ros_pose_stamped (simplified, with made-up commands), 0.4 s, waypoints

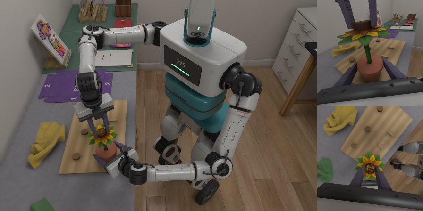R 508 -65 203, 0 0 -100, -98 18 0, 39. L 508 -67 66, 2 -90 -43, -100 -3 0, 91. Base. Camera 718 528 966, -45 -52 -72, -76 65 0
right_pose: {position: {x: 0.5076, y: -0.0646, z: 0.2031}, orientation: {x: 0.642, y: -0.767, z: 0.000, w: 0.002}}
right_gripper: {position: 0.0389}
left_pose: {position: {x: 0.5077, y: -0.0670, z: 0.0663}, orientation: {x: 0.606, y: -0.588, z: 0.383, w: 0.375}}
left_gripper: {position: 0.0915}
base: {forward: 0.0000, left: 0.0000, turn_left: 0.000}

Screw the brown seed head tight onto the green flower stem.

right_pose: {position: {x: 0.5075, y: -0.0647, z: 0.2031}, orientation: {x: 0.641, y: -0.768, z: 0.000, w: 0.002}}
right_gripper: {position: 0.0539}
left_pose: {position: {x: 0.5078, y: -0.0669, z: 0.0663}, orientation: {x: 0.605, y: -0.587, z: 0.384, w: 0.376}}
left_gripper: {position: 0.0854}
base: {forward: -0.0001, left: -0.0001, turn_left: 0.000}
